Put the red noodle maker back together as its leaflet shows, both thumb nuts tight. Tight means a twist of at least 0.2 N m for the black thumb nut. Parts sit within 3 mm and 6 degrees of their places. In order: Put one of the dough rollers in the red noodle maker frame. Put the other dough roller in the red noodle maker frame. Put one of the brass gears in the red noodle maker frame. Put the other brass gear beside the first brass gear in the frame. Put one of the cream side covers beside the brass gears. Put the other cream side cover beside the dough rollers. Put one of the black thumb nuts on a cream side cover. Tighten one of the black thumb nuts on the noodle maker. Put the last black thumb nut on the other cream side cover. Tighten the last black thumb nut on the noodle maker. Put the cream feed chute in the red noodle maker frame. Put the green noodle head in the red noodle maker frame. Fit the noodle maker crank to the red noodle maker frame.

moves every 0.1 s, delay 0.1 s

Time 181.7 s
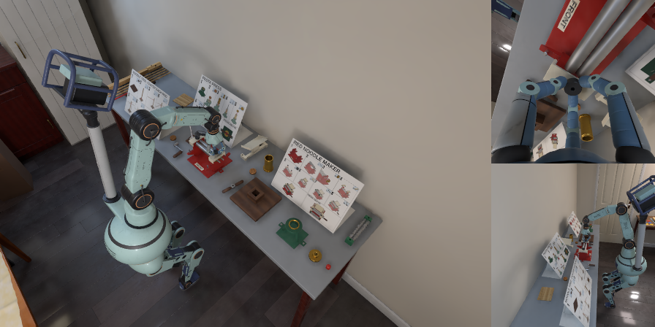C549 R454808545499600500574500568022t500480646i517509646m484509646e395711491

R500500501500552499500
R500500501500553500500
R500500501500552500500
R500500501500552500500
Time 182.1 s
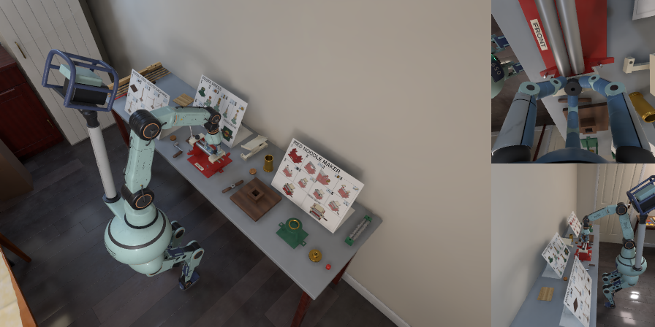C549 R454808545499600500600501494022t500481646i517509646m483509646e395711492

R500500501500553500500
R500500501500554500500i491496496m510493495
R500500501500553499500
R500500501500552499500
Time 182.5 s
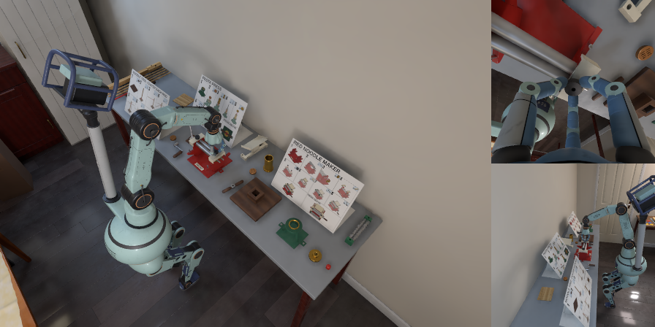C549 R454808545499600500565501424022t500481646i517510646m483510646e395711492

R500500500500553500500
R501500500500553500500
R500500500499552500500
R500500500499553500500
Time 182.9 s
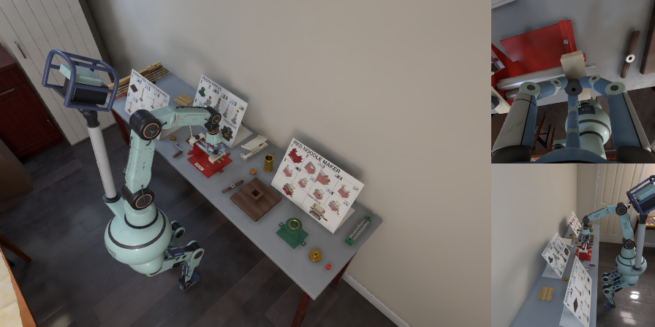C549 R454808545499600500491500400022t500482646i517510646m483510646e395711492

R500501500500549500500
R500500500500531500500
hold
hold
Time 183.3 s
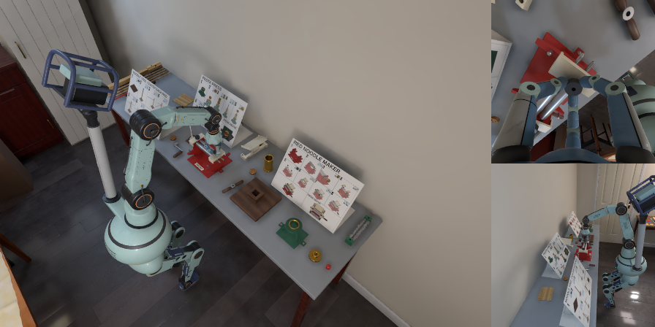C549 R454808545498600500439499421022t500482646i517510646m483510646e395711492

hold
R500500500500499499500t500504499i495498498m505496498
R500500500500497500500t500501500i499500500m501500500
R500500500500495500500t500498500i502501500m498501500
R500501500500490500500t500496500i504502500m496502500
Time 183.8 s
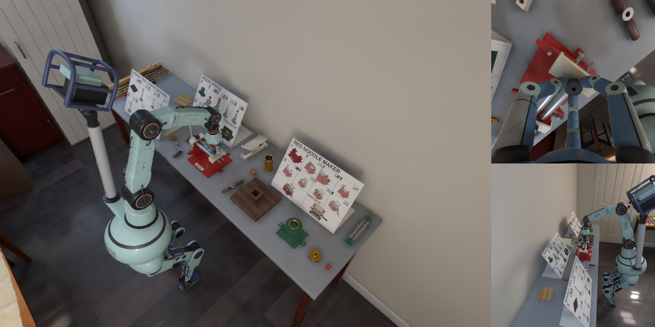C549 R454808545499600500440499420024t500481647i518510646m483510647e395711492

R500501500500472500500t500493500i506503500m495503500
R500500500500454500500
R500499500500446500500i502501500
R500499500500446500500
